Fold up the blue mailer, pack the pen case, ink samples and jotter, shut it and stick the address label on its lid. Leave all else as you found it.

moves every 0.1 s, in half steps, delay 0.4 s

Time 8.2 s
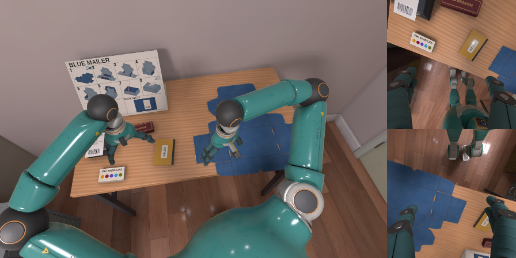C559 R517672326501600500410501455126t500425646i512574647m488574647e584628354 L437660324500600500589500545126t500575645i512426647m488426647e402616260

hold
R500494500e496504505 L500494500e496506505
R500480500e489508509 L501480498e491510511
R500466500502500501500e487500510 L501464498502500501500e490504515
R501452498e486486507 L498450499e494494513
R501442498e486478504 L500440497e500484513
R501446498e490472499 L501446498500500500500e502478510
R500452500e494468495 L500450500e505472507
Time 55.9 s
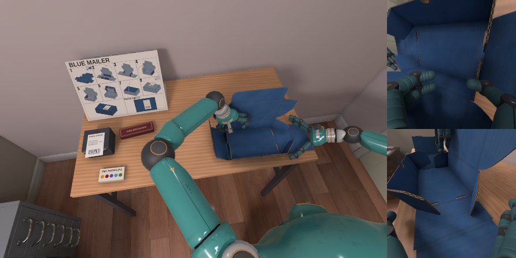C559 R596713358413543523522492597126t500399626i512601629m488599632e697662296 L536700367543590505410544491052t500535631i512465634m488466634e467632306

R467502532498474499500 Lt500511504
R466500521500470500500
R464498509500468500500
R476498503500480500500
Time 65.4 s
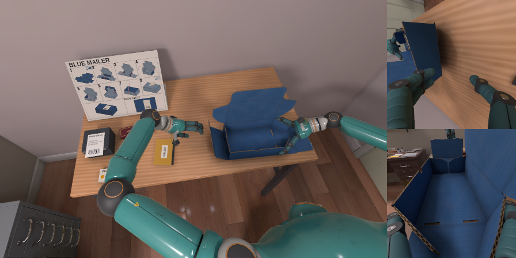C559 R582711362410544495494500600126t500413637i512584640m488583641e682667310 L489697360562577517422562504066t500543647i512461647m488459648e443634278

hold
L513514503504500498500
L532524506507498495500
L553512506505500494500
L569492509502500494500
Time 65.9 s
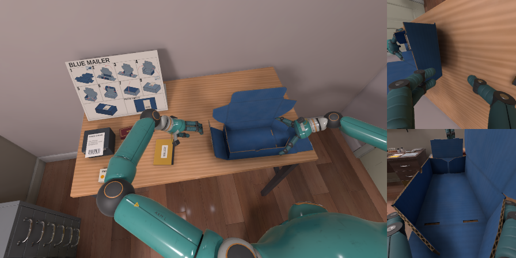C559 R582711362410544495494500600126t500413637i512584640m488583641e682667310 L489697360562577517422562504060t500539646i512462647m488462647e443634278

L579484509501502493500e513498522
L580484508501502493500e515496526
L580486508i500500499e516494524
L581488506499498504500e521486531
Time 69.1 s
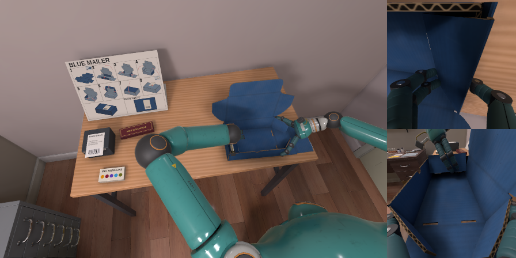C559 R582711362410544495494500600126t500406632i512592635m488588637e682667310 L529711362509588546401512497045t500532645i512466646m488473646e467622304

R497500500t500500501i500498501m500500501 L495508493521494510500t500495499i500506500m500504500
Rt500499500i500499500m500501500 L494508495518496507500t500494499i500506500
Rt500499500 L495508496512498505500t500494499i500507500m500504500
R497500500i500499501 L494506498507498504500t500493498i500508499m500505499
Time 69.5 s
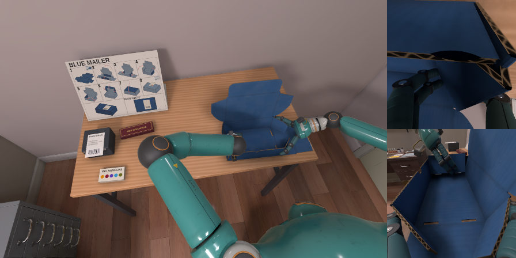C559 R582711362410544494494500600126t500410635i512591636m488585639e682667310 L528712361499579561400504494037t500528645i512470646m488478645e468627305

L494506498t500492498i500509499m500506498
R497500500m500501500 L493508499t500491498i500510499m500507498
L493508499t500490497e500498500
Lt500489497i500511498m500508498e500496500
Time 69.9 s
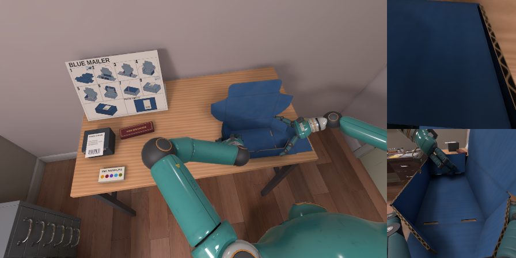C559 R582711362410544494494500600126t500408634i512590636m488585639e682667310 L527712360495572569400501492034t500526645i512471646m488480646e468631306

L493506499t500489497i500512498m500509498
Lt500488496i500512497m500509497
L495508503499496504500t500487496i500513497m500510497
Ri500499500 L496508505499494504500t500487496i500514497m500511496
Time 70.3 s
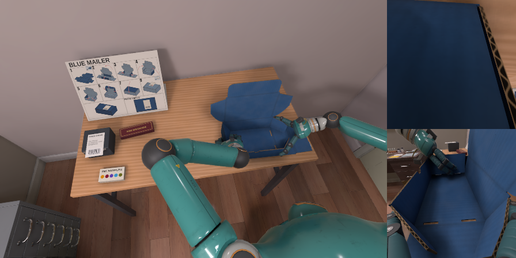C559 R581711362410544494494500600126t500407634i512591636m488586639e681667311 L527712360494571571400500492030t500524644i512473646m488481646e468631306

L496506505
Lt500485496i500514497m500512496
Lt500484495
Lt500483494i500515496m500513495
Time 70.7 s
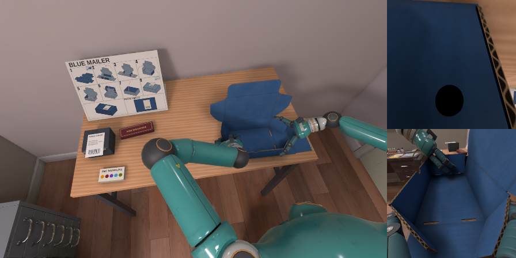C559 R581711362410544494494500600126t500407634i512591636m488587639e681667311 L526713360493570571400499491028t500523644i512474646m488482646e468631306

hold
Lt500482494i500516496m500514495
hold
Lt500481493i500517495m500515494
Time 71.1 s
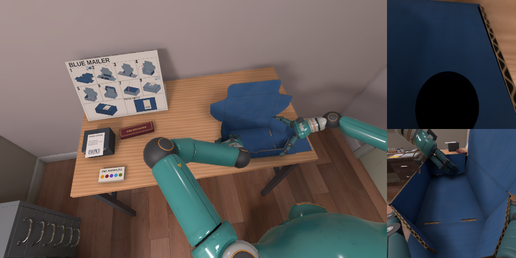C559 R581711362410544494494500600126t500407634i512591635m488587639e681667311 L526713360492570571401499490026t500523644i512476646m488483645e469631307

R501500498
Lt500480492i500518494m500516494
Lt500479491i500519494m500517493
hold
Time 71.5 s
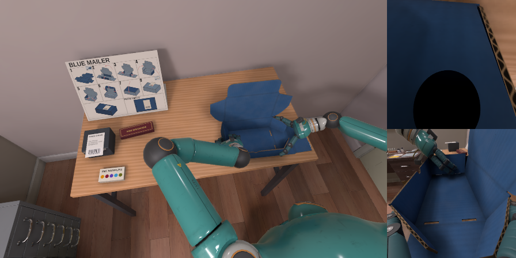C559 R581711362410544494494500600126t500407634i512591635m488587639e681667311 L526713360492570571401499490025t500522644i512476646m488484645e469631307

hold
hold
hold
hold
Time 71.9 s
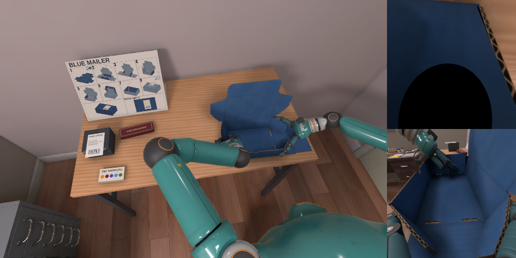C559 R581711361410544494494500600126t500407634i512591635m488587639e681667310 L526713361492570571401498490024t500522644i512477646m488484645e469631307

hold
hold
Lt500478491i500519493m500518492
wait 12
Lt500484495i500514496m500513495
Lt500490497i500510497m500509497
Lt500493498i500508498m500507498
Lt500495499i500506499m500505499
Lt500497500i500505499m500504499
Lt500498500i500504499m500503499
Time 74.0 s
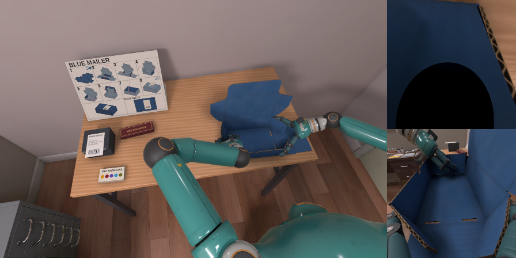C559 R581711361410544494494500600126t500407634i512591635m488587639e681667310 L526713361492570571401498490024t500522644i512477646m488484645e469631307

Li500503499
Lt500498499i500502499m500502499
L496506502499500502500t500497499i500503499
L496506502498500509500t500494498i500505499m500505498
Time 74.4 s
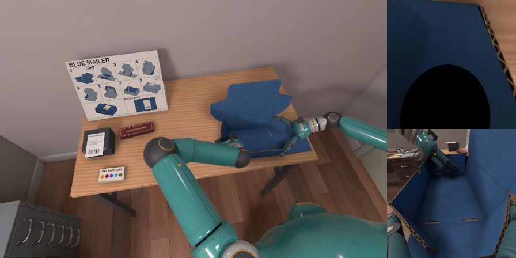C559 R582711361410544494494500600126t500407634i512591635m488587639e681667310 L526713360492570571401499490026t500523645i512476646m488484646e469631307

L497508500497500513500i500506499
L497508500497498516500t500494499
L497508500497498516500m500504499
L497510500496500517500
L497510500497500516500
L497510500498500512500t500494498
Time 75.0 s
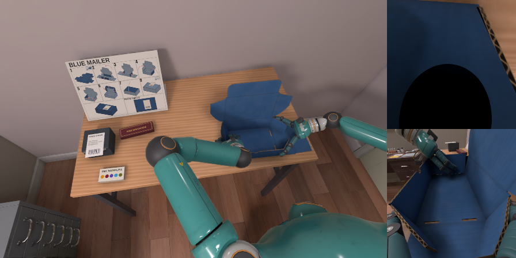C559 R582711361410544494494500600126t500407634i512591635m488587639e681667310 L526713361489570570401494490026t500523645i512476646m488484645e471631308

L497510500
hold
hold
L494506500498504487500t500495499i500503500m500501500
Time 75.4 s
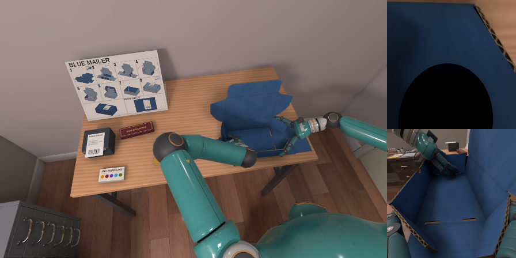C559 R582711361410544494494500600126t500407634i512591635m488587639e681667310 L526713361481569570402483490024t500523645i512477645m488486644e476631311

L494504500499508473500t500496499e447494470
L492500501499512467500i500502500m500500501
L494498500502512470500m500501500
L494500500504506483500t500497499
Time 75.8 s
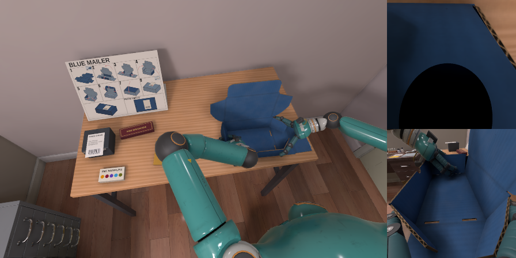C559 R582711361410544494494500600126t500407634i512591635m488587639e681667310 L526713361481569570402483490024t500523645i512478645m488486644e477631311

L497504500507500495500t500496499i500504499m500505498
L499504502506498502500t500498500m500505499
R500500500 L500506500505496504500t500499500i500503500m500504499
L498508499506496505500t500498500
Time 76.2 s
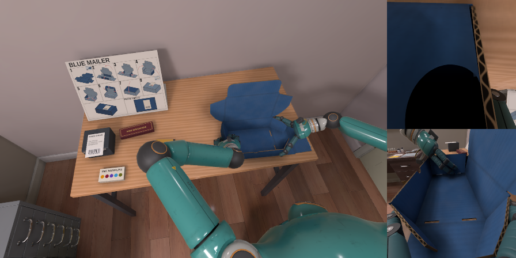C559 R581711361410544494494500600126t500407634i512591635m488587639e682667310 L525713361501570571400505497025t500522645i512476646m488483646e465631304

L497508500506496505500t500497500i500503500m500504499
L497510500t500496499i500504499
Lm500505498
Li500504499
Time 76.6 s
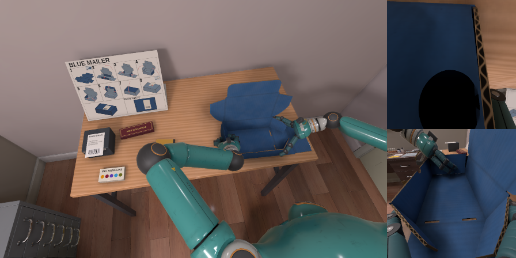C559 R582711361410544495494500600126t500407634i512591635m488587639e682667310 L525713361499567574400504495025t500522645i512477646m488484646e464633303

hold
Li500503499m500504499
L500508500504498501500t500499500i500501500m500501500
L500508500506496502500t500501500i500499500m500499500
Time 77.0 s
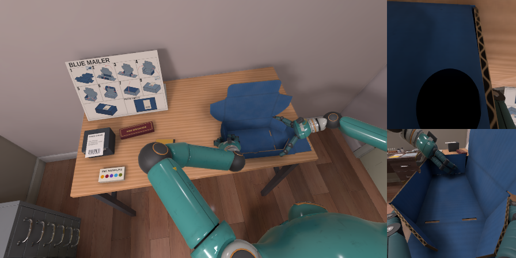C559 R582711361410544494494500600126t500407634i512591635m488587639e682667310 L525713361497567575400502494024t500522645i512478646m488484646e465634304

Lt500502500i500498500m500498500
Li500498500
hold
hold
hold
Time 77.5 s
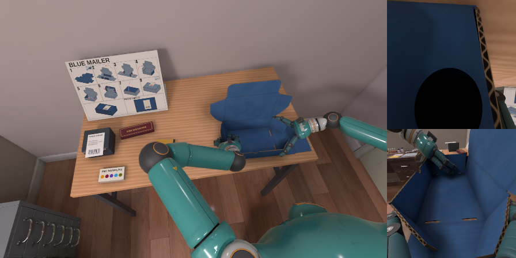C559 R581711361410544494494500600126t500407634i512591635m488587639e682667310 L525713361496566575400502494025t500522645i512477646m488484646e466634304

L497504500498504496500
L497500500494510492500
L496498502499514489500
L497500500506516487500
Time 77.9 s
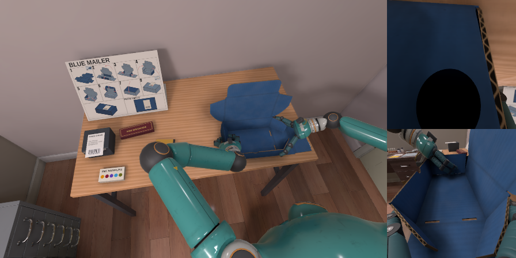C559 R582711361410544494494500600126t500407634i512591635m488587639e682667310 L525713361496566575400502493028t500524645i512475646m488482646e466634305

L498506499509510492500
L498510499510502498500
L500516500509498502500i500503499
L500520500510498503500t500498500
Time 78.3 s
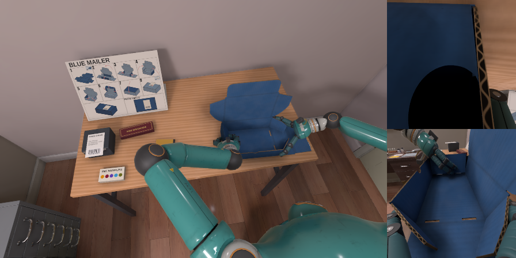C559 R582711361410544494494500600126t500407634i512591635m488587639e682667310 L525713361504568573400507499030t500525645i512474647m488482646e462633302

Lt500497499i500503499
L500522497510498501500
Le506526505
Li500503500
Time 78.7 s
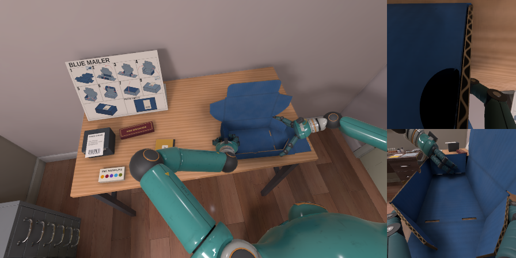C559 R582711361410544495494500600126t500407634i512591635m488587639e682667310 L525713361509565576401510503030t500525645i512474646m488482646e460634300

hold
hold
L498524499513498503500t500496499
L498526499
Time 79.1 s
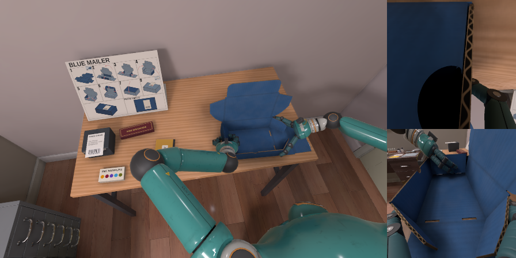C559 R582711361410544494494500600126t500407634i512591635m488587639e682667310 L525713361508564576401510503030t500525645i512475646m488482646e460634300

L498530496515496505500
L498532496517496504500i500502499
L498534496
Li500502499
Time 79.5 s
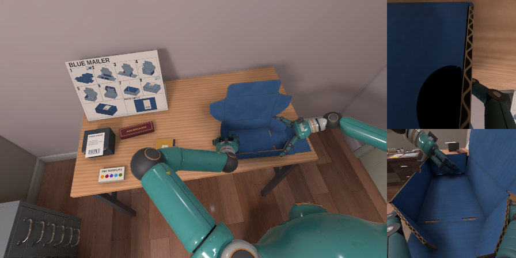C559 R582711361410544495494500600126t500407634i512591635m488587639e682667310 L525713361508564576400509503029t500525645i512476646m488482646e460634300

hold
L498530496514498502500
hold
Lt500500501i500499501m500502501
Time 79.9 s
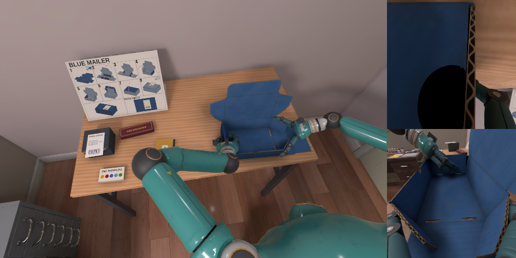C559 R582711361410544495494500600126t500407634i512591635m488587639e682667310 L525713361507563577400508502028t500524645i512477646m488482646e461635301

L495528496513496503500t500501501i500498501m500503501
L493526496510494506500m500504501
L493524496510494506500t500499500i500501500m500501500
L493520496510494506500t500489497i500508498m500507497
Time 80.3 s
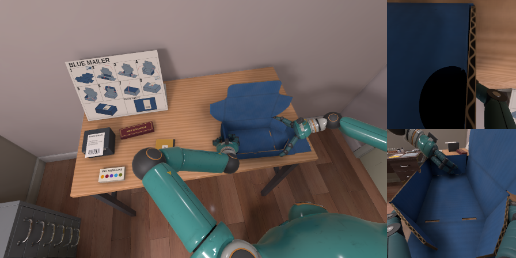C559 R582711361410544495494500600126t500407634i512591635m488587639e682667310 L525713361506563577400508501028t500524645i512477646m488482646e461635301

L491520498510494506500t500480492i500515495m500515493
L491520498512494505500t500475489i500519493m500520491
L494520498512494505500t500479490
L495520496t500479490i500513496m500517493
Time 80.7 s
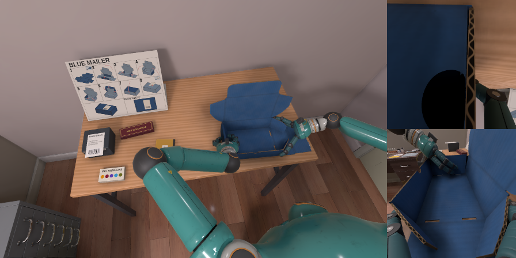C559 R582711361410544495494500600126t500407634i512590636m488587639e682667310 L525713361504564576400507499028t500525646i512476647m488483647e462635301

L497520497509496505500t500479490i500512496m500517493
L497520497m500517493
L497520497i500512495m500518492
L497518497509498502500t500479490
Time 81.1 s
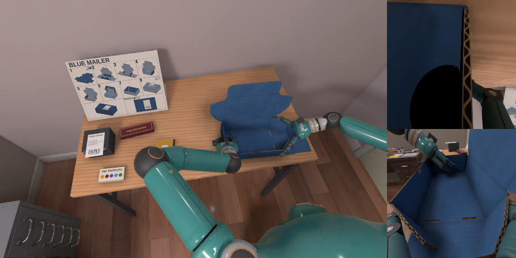C559 R582711361410544495494499600126t500407634i512590636m488587639e682667310 L523713361500564577400504496010t500515643i512487643m488489645e462635302

L497512497500498503500i500512495
L497504497493496502500
L498498496493492505500
L501496496496490507500
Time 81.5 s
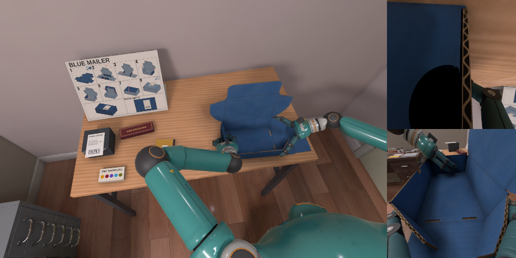C559 R582711361410544495494499600126t500407634i512590636m488587639e682667310 L523713361498565576400503495007t500514643i512489644m488490645e463635302

Rt500501501 L503496500499494507500
hold
L500502500
hold
